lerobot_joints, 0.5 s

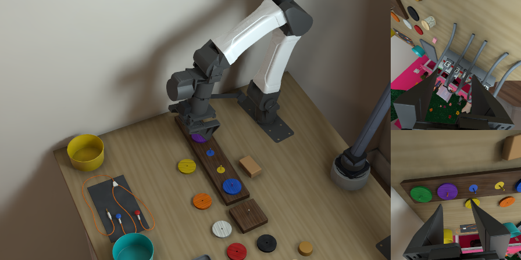R joints -3 -16 129 52 89 -1, 276 -312 70, 25 0 -97, 3 100 1, 62. L joints -32 -19 122 56 49 -24, 302 336 143, 58 -41 -71, 14 90 -41, 75. Camera 939 675 1433, -36 -55 -75, -84 55 0
{"right_j1.pos": -3.4, "right_j2.pos": -15.9, "right_j3.pos": 129.2, "right_j4.pos": 52.0, "right_j5.pos": 89.3, "right_j6.pos": -1.4, "right_grip.pos": 82, "left_j1.pos": -32.1, "left_j2.pos": -19.4, "left_j3.pos": 122.3, "left_j4.pos": 56.1, "left_j5.pos": 49.1, "left_j6.pos": -23.9, "left_grip.pos": 100}

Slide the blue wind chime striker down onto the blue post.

{"right_j1.pos": 23.0, "right_j2.pos": -7.5, "right_j3.pos": 122.8, "right_j4.pos": 50.5, "right_j5.pos": 91.8, "right_j6.pos": 7.3, "right_grip.pos": 82, "left_j1.pos": -32.1, "left_j2.pos": -19.4, "left_j3.pos": 122.3, "left_j4.pos": 56.1, "left_j5.pos": 49.1, "left_j6.pos": -23.9, "left_grip.pos": 100}
